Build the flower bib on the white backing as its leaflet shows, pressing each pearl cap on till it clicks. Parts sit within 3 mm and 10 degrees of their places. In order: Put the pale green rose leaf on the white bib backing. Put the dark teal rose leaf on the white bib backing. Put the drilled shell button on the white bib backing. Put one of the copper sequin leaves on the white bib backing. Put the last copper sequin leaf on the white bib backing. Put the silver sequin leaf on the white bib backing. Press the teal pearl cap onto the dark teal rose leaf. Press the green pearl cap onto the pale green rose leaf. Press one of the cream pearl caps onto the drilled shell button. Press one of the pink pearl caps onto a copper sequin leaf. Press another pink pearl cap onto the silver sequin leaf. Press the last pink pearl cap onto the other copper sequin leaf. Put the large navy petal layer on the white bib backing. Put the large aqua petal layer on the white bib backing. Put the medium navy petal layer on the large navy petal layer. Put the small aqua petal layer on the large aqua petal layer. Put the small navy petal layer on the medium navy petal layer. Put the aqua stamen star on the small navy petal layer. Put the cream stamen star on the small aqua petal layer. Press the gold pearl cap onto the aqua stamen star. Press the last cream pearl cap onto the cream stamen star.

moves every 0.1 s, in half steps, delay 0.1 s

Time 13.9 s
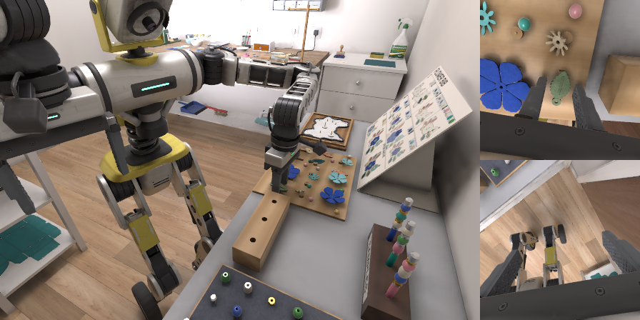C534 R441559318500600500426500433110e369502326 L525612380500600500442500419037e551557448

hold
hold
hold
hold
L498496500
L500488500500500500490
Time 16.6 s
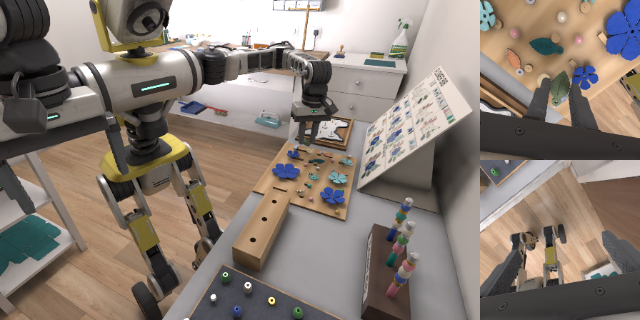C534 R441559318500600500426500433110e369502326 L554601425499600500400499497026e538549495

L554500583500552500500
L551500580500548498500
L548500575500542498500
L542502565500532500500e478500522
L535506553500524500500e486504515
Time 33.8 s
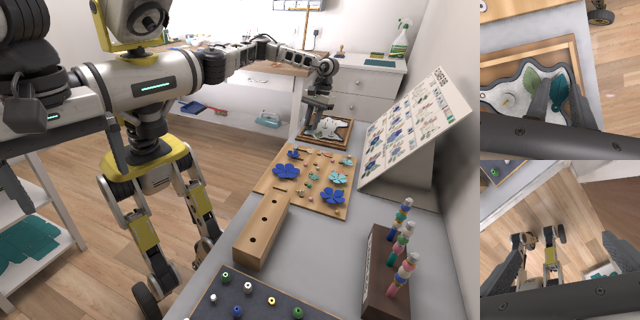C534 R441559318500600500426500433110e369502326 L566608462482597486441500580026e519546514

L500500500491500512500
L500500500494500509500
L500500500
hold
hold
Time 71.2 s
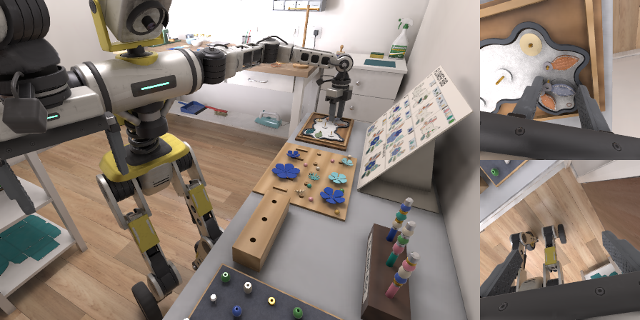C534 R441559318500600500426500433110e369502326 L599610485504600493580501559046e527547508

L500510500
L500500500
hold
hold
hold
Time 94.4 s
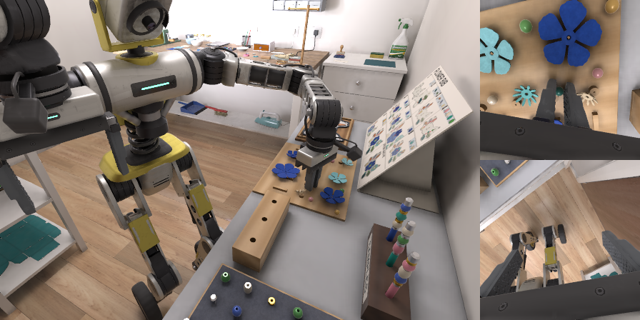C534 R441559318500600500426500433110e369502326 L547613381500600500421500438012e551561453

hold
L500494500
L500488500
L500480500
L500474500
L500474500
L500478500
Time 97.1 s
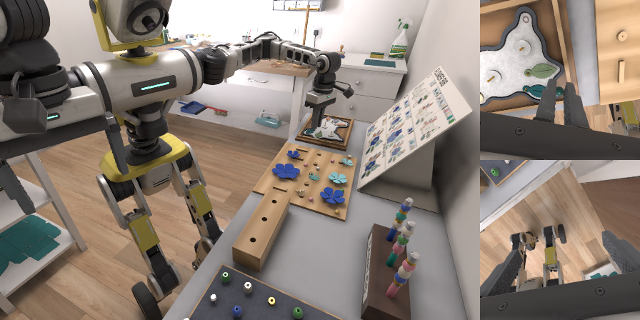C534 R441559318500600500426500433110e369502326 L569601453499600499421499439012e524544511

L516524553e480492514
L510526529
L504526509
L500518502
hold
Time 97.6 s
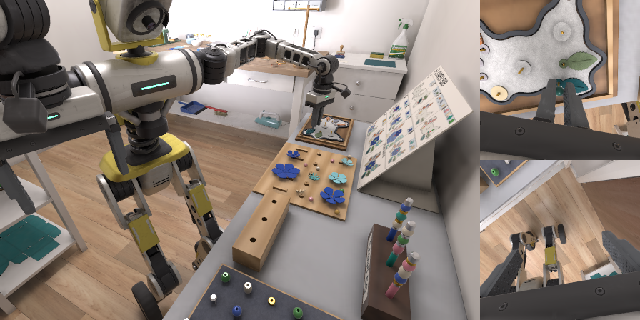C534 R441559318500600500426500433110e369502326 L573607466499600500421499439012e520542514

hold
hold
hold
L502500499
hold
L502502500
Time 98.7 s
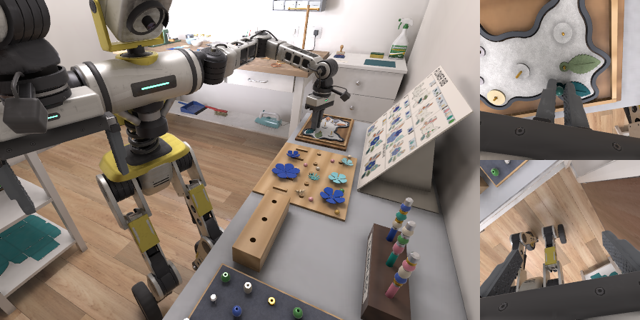C534 R441559318500600500426500433110e369502326 L573610466499600500421499439012e520542514

L500510500
L500512500
L500516500
L500500500
hold
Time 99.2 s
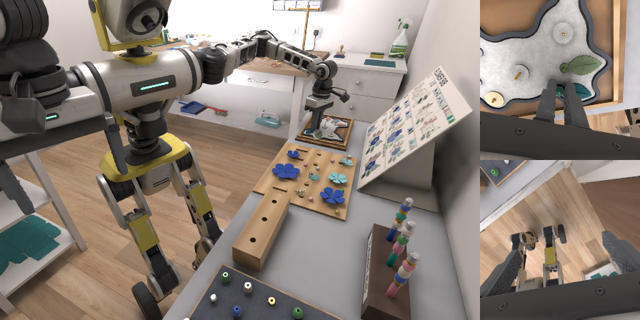C534 R440559318500600500426500433110e369502326 L573611466500600500421500439012e520542513

hold
hold
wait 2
L500500500500500500510
L500500498500500500505
hold
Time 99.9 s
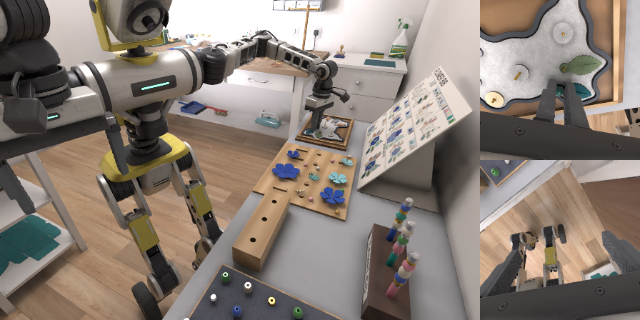C534 R441559318500600500426500433110e369502326 L573611466500600500421499439021e520542514

L500500500
L500494500
L500476500500502500500
L498458489500506500506
L496456454500516500500
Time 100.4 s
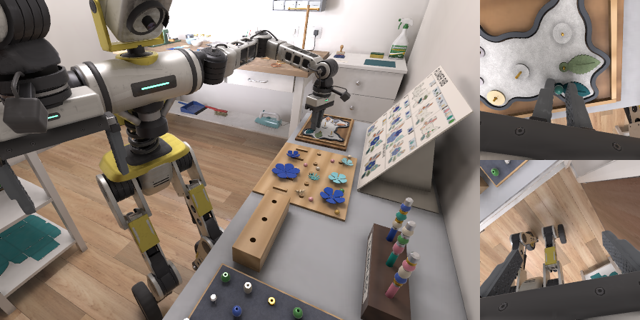C534 R441559318500600500426500433110e369502326 L573608465500600500420499440017e520542514

L496464421500526500500
L496482403500534500500
L494494396500540500500
L494500394500542500500
L494502394500544500500
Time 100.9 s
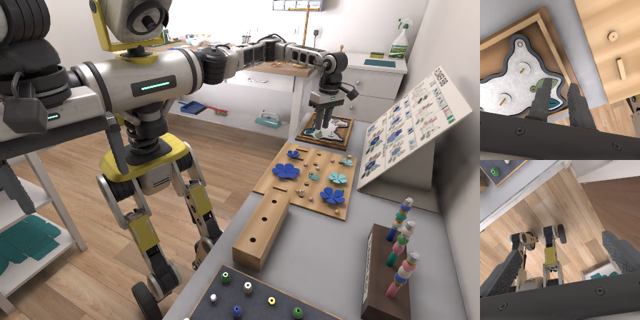C534 R441559318500600500426500433110e369502326 L572601445500600500407500462023e531546504

L495500392500546500500
L495500392500548500500
L494500394498548500500e543516414
L494500394498548500500e535512412
L494500394500546498500e531512405
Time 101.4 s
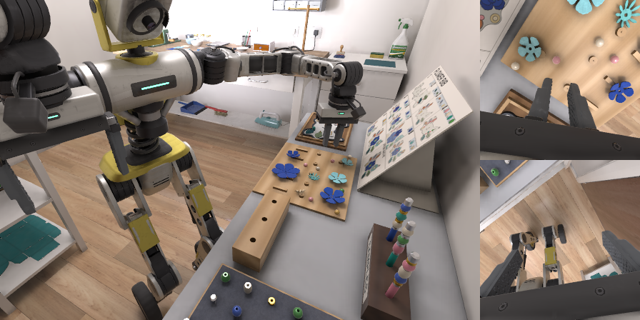C534 R441559318500600500426500433110e369502326 L570601415499600500400499506023e545553482

L494502394500542498500e523512403
L496500396498538500500e516506405
L494502404498534500500
L495508419500528500500
L497514436500520500500
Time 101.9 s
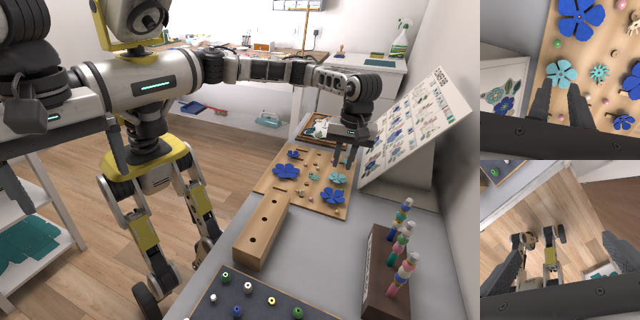C534 R441559318500600500426500433110e369502326 L568601386500600500410500544023e551555456

L499522463498510500500
L499524485498504500500
hold
L500504500
hold
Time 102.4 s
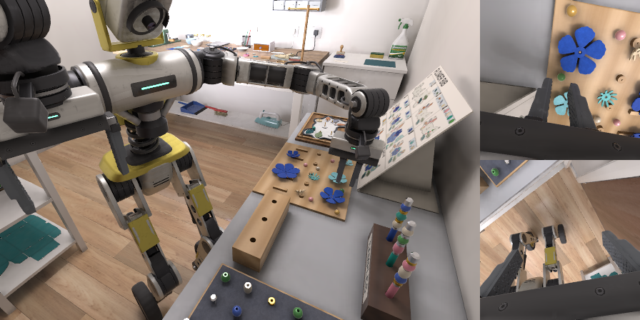C534 R441559318500600500426500433110e369502326 L568606377499600500415500553023e551557447

hold
L500512500500500498500
L498524501
L498528501
L500524500
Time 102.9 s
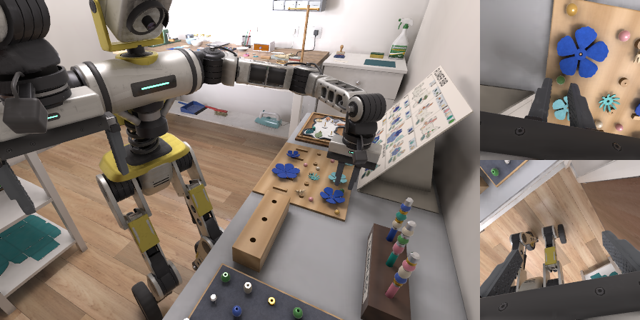C534 R441559318500600500426500433110e369502326 L567609377500600500415500553023e551558447

L500518500
L500512500
hold
hold
L500500500500500500477
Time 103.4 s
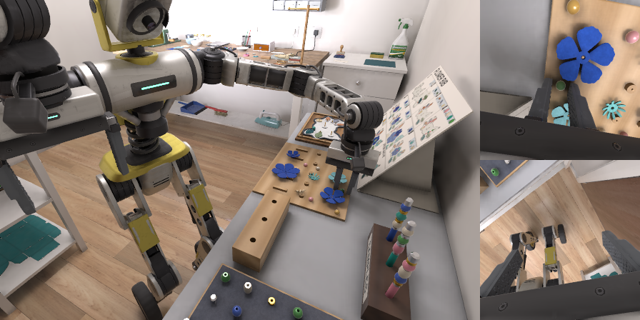C534 R441559318500600500426500433110e369502326 L567613377500600500415500553023e550560447

hold
hold
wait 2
L500494500
L500488500
L500480500
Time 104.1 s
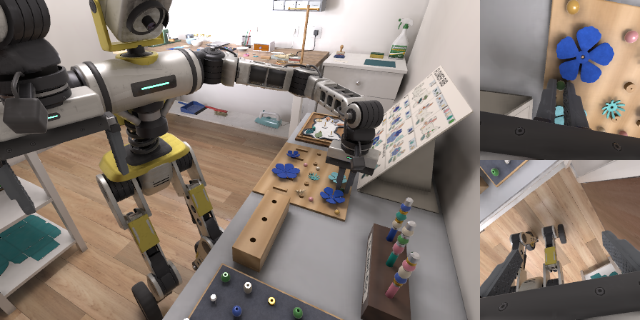C534 R441559318500600500426500433110e369502326 L567612377500600500415500553011e550560447

L500474500
L500474500
L500478500
L500488500
L500496500
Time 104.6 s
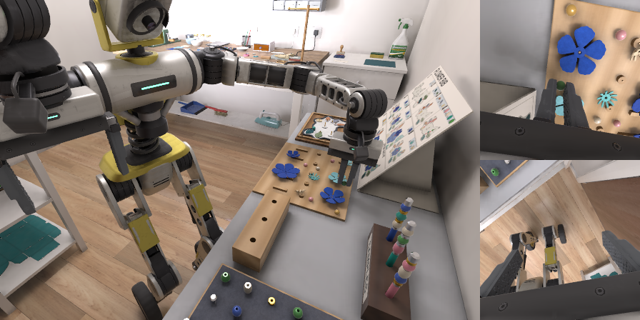C534 R441559318500600500426500433110e369502326 L568606377501600500415501553011e551557447

hold
hold
L502484517500502500500
L505470540
L508474572500502500500
L512488597502504500500
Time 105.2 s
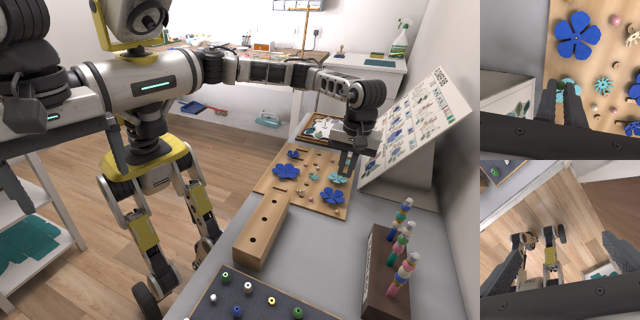C534 R441559318500600500426500433110e369502326 L568601383501600500416501554011e551556451

L513498610501504502500
L513500610500504502500
L511500609500506500500
L511500609502506500500
L514500608502504500500
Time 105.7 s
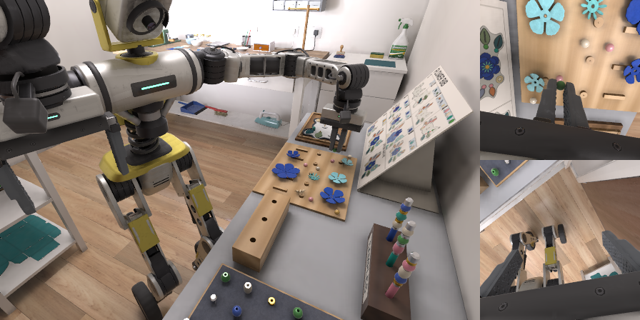C534 R441559318500600500426500433110e369502326 L572601413501600500419500558011e547553478

L514500608500504500500
L513500610500506500500
L513500610500506502500
L512500606
L511502601502504500500
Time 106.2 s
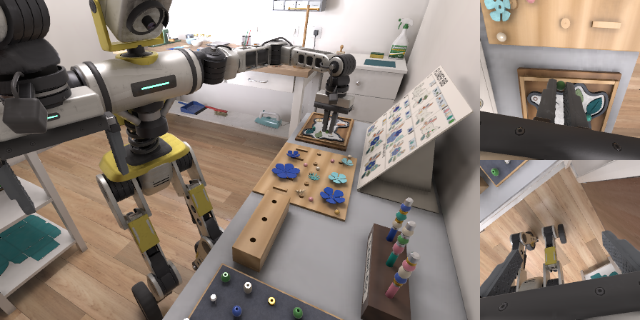C534 R441559318500600500426500433110e369502326 L575601443500600500421500562011e535548500

L510512587
L509522566500502500500
L506530536
L501528513
L500518502
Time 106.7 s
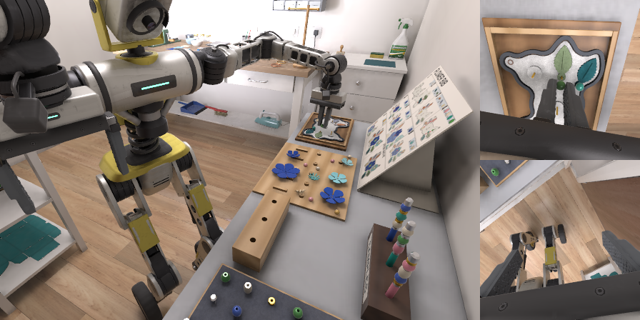C534 R441559318500600500426500433110e369502326 L578606461500600500423500563011e525543510

hold
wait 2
L500502500
L498504500
L498506501
hold
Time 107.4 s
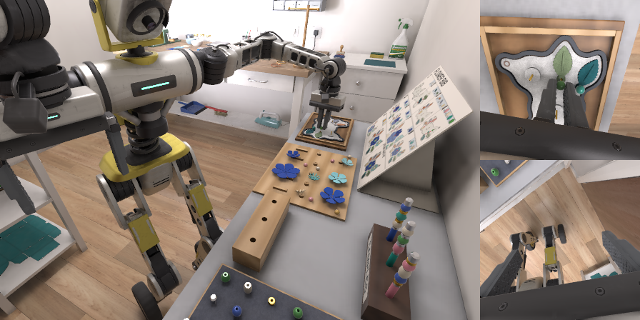C534 R441559318500600500426500433110e369502326 L577608461500600500423500563011e525543510

L500504500
L500508498
L500510498
L500510500
L500510500
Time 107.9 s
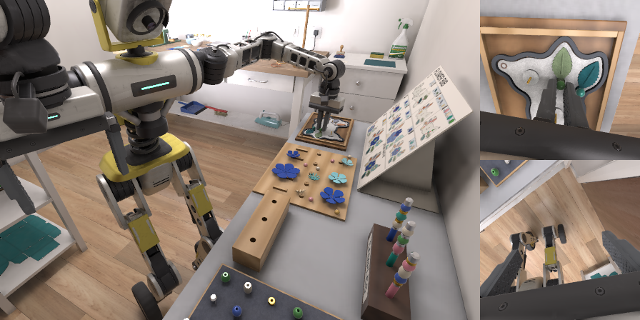C534 R441559318500600500426500433110e369502326 L577610461500600500423500563011e525543510

L500510500
L500514500
L502502500
L500500500
hold
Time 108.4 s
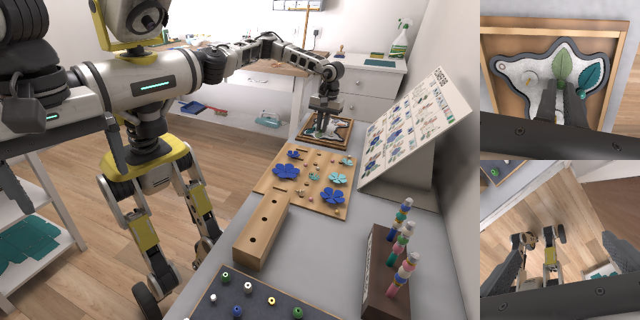C534 R441559318500600500426500433110e369502326 L577611461500600500423500563011e525543510

hold
hold
hold
L500500500500500500510
L500500500500500500505
hold
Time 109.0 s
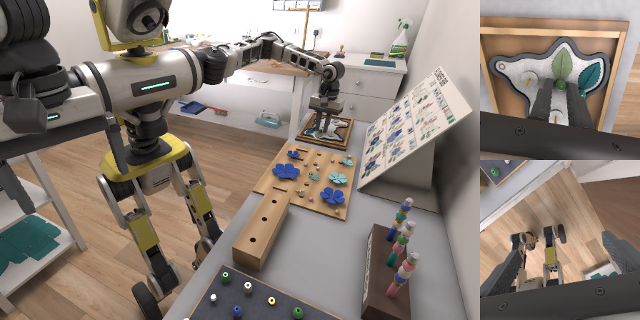C534 R441559318500600500426500433110e369502326 L577611461500600500423500563021e525543510

hold
hold
L500486500
L499466498500500500506
L491456477
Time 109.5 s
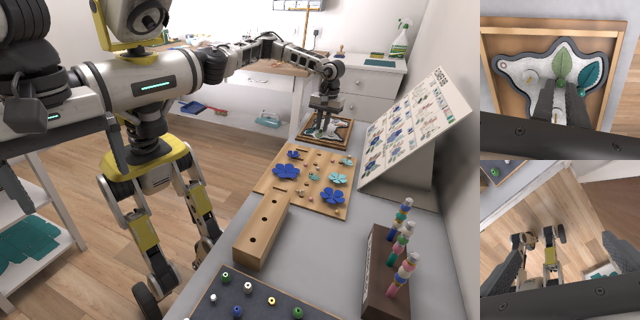C534 R441559318500600500426500433110e369502326 L577608461500600500423500563016e525543510

L482458444
L474470418
L471488407
L470498402
L468502402
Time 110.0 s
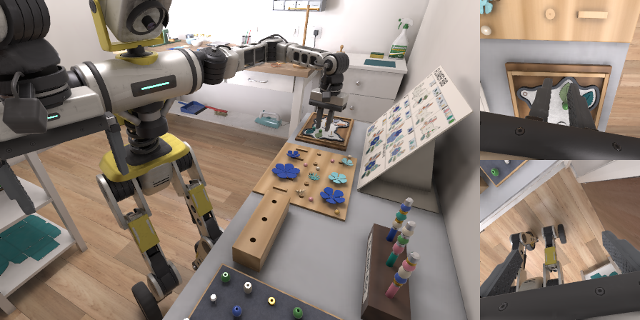C534 R441559318500600500426500433110e369502326 L571600442500600500423500563022e531546505

L468502402
L468500402
L470500402
L471502407e536520424
L474506418e529512431
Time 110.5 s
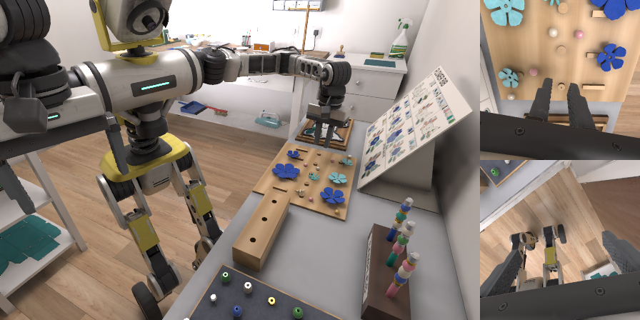C534 R441559318500600500426500433110e369502326 L562601415500600500423500563022e543553487

L479512433
L486520456
L492524480
L497520495
hold
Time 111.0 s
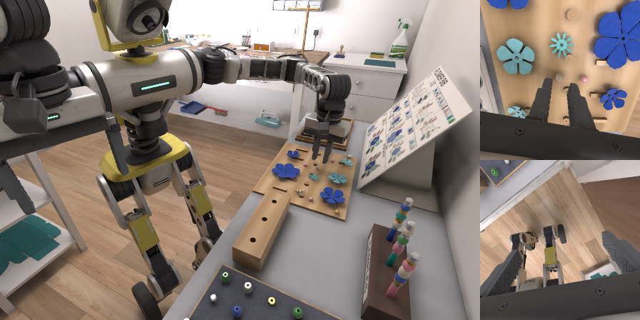C534 R441559318500600500426500433110e369502326 L558605402500600500422500563022e548557473

L500502500
hold
hold
L500508500
L502518500
L502524500
